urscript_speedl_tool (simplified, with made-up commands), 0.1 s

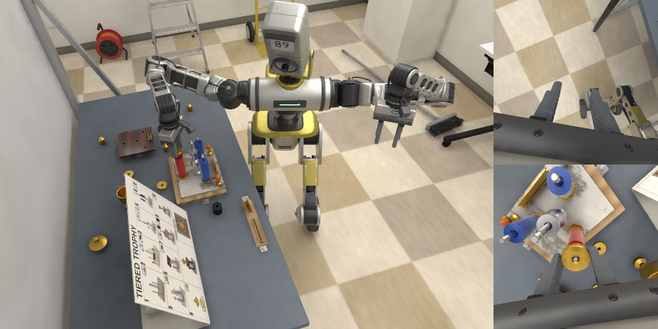R -289 941 962, 0 100 0, -24 0 -97, 40. L 404 813 844, -10 95 -28, -94 0 33, 42. Base. Camera 1106, -3 73 68, 100 4 0

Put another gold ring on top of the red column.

right: speedl(in_tool([0.000, 0.001, 0.022, 0.00, 0.00, 0.00]), a=5)
right: rq_move(186)
left: speedl(in_tool([0.000, 0.000, 0.000, 0.00, 0.00, 0.00]), a=5)
left: rq_move(158)
set_base([0.000, 0.000, 0.00])
